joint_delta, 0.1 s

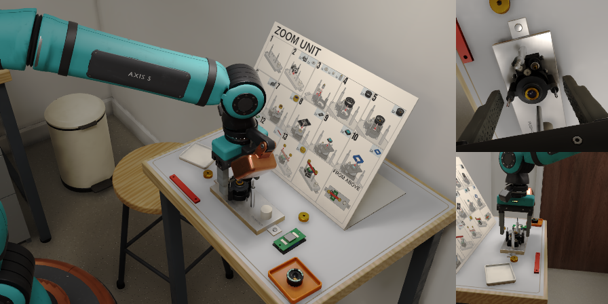R joints 34 -2 114 0 69 63, 516 -308 52, 0 0 -100, 99 -13 0, 74. Camera -96 -921 814, 54 57 -62, 72 -69 -1

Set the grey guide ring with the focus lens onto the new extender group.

R501500500500500499500
